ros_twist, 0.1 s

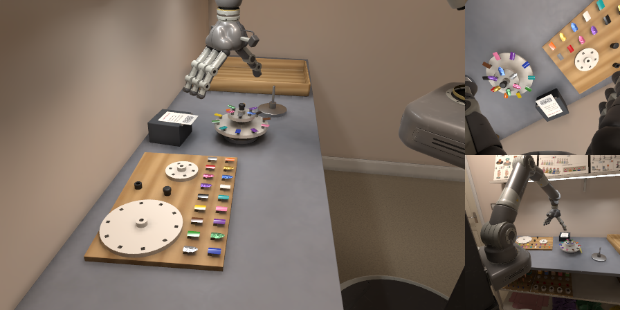R 629 214 234, 0 0 -100, 0 100 0, 152, tips 0 -119 156, 30 118 160, 0 118 160, -30 118 160. Base. Camera -112 880 580, 63 -59 -50, -67 -74 2

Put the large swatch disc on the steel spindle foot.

twist: {linear: {x: -0.021, y: 0.035, z: -0.010}, angular: {x: 0.00, y: 0.00, z: 0.00}}
gripper: {position: 0.152}
thumb: {thumb_x: 0.000, thumb_y: 0.050, thumb_z: 0.048}
index: {index_x: 0.000, index_y: -0.059, index_z: 0.030}
middle: {middle_x: 0.000, middle_y: -0.059, middle_z: 0.030}
ring: {ring_x: 0.000, ring_y: -0.059, ring_z: 0.030}
cmd_vel: {linear: {x: 0.000, y: 0.000}, angular: {z: 0.00}}
